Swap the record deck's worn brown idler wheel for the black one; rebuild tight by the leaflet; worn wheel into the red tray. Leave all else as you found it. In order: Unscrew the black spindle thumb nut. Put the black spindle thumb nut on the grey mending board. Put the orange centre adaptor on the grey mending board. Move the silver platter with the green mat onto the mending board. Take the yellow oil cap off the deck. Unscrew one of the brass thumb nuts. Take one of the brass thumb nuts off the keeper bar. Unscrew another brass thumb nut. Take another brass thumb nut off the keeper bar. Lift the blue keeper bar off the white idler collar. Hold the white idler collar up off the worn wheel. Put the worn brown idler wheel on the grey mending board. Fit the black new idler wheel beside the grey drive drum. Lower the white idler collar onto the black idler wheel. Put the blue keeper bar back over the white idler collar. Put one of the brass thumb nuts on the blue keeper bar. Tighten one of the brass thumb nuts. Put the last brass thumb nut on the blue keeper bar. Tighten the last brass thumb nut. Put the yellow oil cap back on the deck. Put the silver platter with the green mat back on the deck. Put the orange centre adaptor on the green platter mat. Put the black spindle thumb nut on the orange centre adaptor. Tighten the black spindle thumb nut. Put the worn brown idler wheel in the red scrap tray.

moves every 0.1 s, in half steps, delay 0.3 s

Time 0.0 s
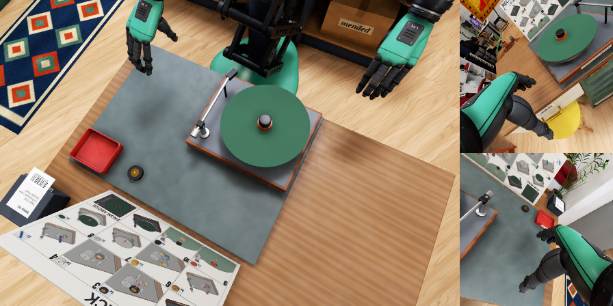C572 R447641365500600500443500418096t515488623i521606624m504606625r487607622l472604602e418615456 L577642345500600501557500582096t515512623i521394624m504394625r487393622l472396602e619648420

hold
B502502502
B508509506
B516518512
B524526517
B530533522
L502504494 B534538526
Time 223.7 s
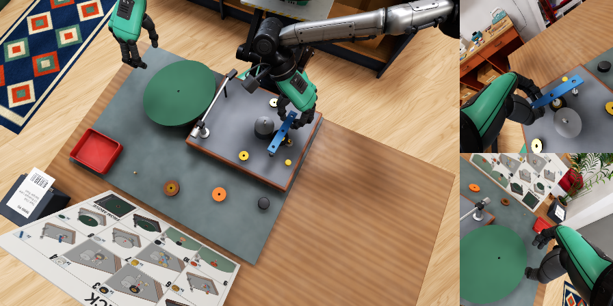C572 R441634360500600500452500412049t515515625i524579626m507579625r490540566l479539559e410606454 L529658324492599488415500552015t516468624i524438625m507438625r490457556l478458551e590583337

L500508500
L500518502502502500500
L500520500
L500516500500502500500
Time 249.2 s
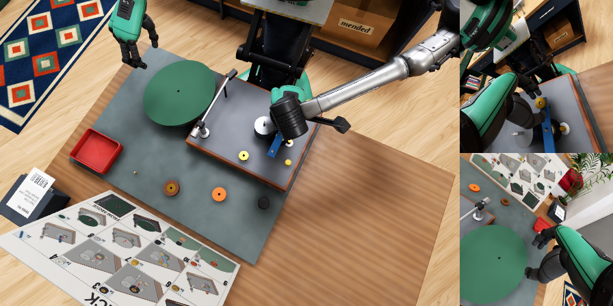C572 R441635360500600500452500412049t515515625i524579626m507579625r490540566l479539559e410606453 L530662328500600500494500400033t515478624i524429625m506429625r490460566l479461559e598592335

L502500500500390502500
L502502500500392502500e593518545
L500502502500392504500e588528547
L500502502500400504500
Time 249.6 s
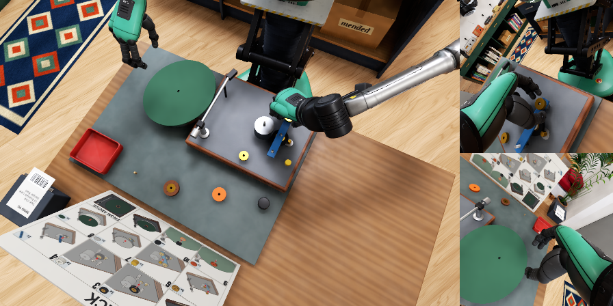C572 R441635360500600500452500412049t515515625i524579626m507579625r490540566l479539559e410606454 L530662328500600500559499419033t515478624i524429625m506429625r490460566l479461559e612592339

L498498502498436504500
L498500502498474502500
hold
hold
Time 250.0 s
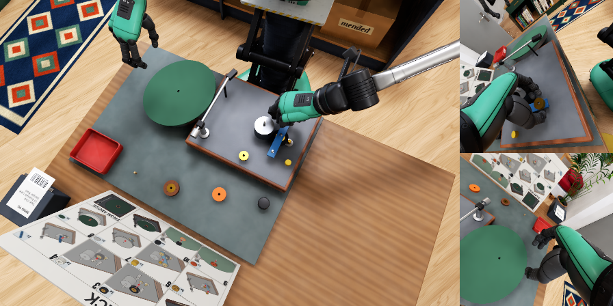C572 R441634360500600500452500412049t515515625i524579626m507579625r490540566l479539559e410606454 L530663328500600500598500481033t515478624i524429625m506429625r490460566l479461559e630595349

Lt500498500i500503500m500503500
Lt500496500i500505500m500505500
L500498502i500505500m500505500
Lt500496500i500505500m500505500
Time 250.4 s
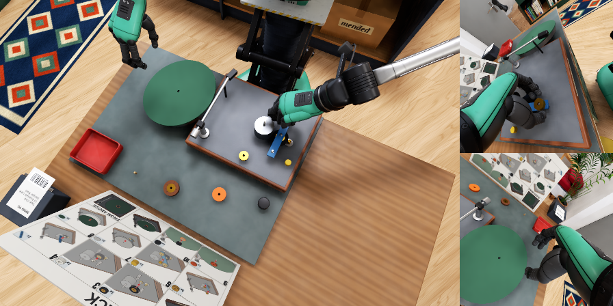C572 R441635360500600500452501412049t515515625i524579626m507579625r490540566l479539559e410606454 L530663328500600499599500483033t515478624i524429625m506429625r490460566l479461559e630595349

Lt500497500i500505500m500505500
Lt500501500i500505500m500505500
Lt500502500i500506500m500505500
Li500506500m501500500
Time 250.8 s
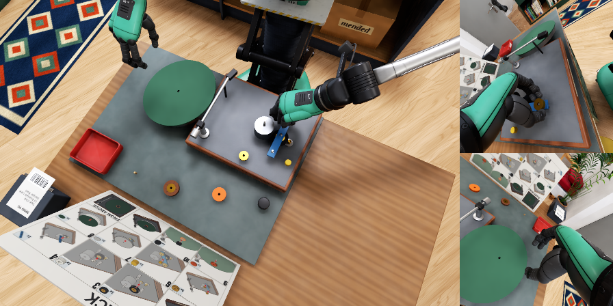C572 R441635360500600500452500412049t515515625i524579626m507579625r490540566l479539559e410606454 L530663328500600499599500483022t515474624i524437626m506437625r490460566l479461559e630595350

Lt500496500i500502499m500502499
Lt501490498i499503498m500504498r500500498l500499499
L502500500500508500500t501489498i499504498m499505498r500500497l501500497e502510498
L502500500500542500500t501492498m500504498r500500497l501499497e483524481
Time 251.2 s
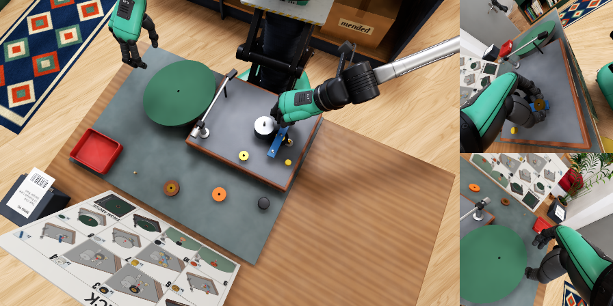C572 R441635360500600500452500412049t515515625i524579626m507579625r490540566l479539559e410606454 L529663328500600499599500483021t515475624i524441626m507439626r490460566l479461559e630595349

L502502498500582498500t500492498m500505498r500500497
L502502498500604498500t500492498i499506498r500500497l501500498
L500500500500610500500t499491498i498507498m500506498l500500498
L500500500500610500500t499489497i498508497m500507497r500500497l500500498
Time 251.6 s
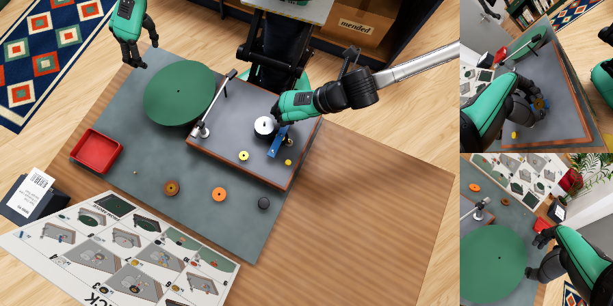C572 R441635360500600500452500412049t515515625i524579626m507579625r490540566l479539559e410606454 L530663328500600499590500456018t516472624i524440626m506439625r490460562l479460556e626599346

L500500500500610498500t499488497l500500498
L498500498498610498500r500499497l500499498e405494467
L498500498498610498500i499507498l500499498e403484475
L498500498498610498500
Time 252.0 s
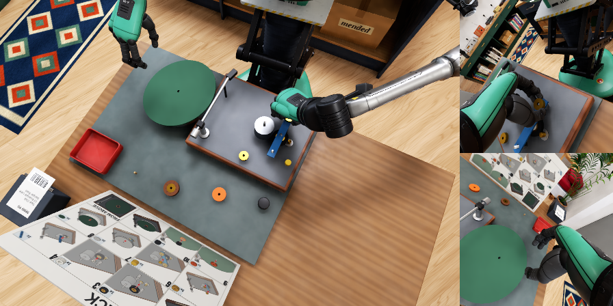C572 R441634360500600500452500412049t515515625i524579626m507579625r490540566l479539559e410606453 L530663329499600500533500406018t516472624i523440625m507439625r490460559l479460554e610599337

L498500500498610498500r500499499l500499499
L496500500498610498500e430488494
L496500500498610498500e436468502
L494500500498610498500t498488497r499499499e446450510
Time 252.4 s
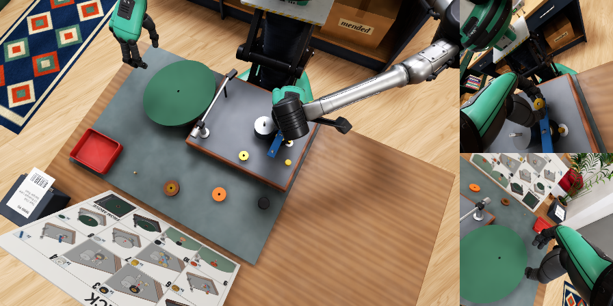C572 R441635360500600500452500412049t515515625i524579626m507579625r490540566l479539559e410606453 L530663328499600501466500406018t516472624i524440625m507439625r490459557l478459552e596597333

L494500500496610500500e462450513
L494500502496612500500e475448517
L494500502498612500500t497490497i498509497m499508497
L494498502498610498500e504462514
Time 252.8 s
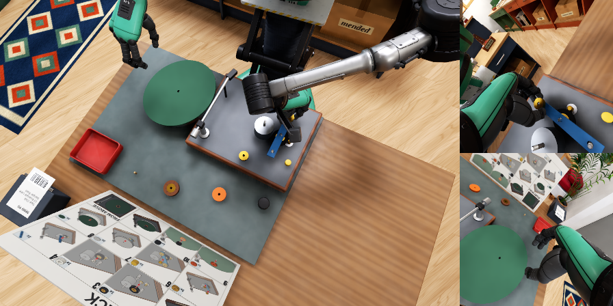C572 R441634360500600500452500412049t515515625i524579626m507579625r490540566l479539559e410606453 L530663328500600501406500465018t517471624i524439626m507438625r490458556l478458551e583590334

L494498502498610500500
L494498504496610500500
L494500504498610500500
L494498504498612500500
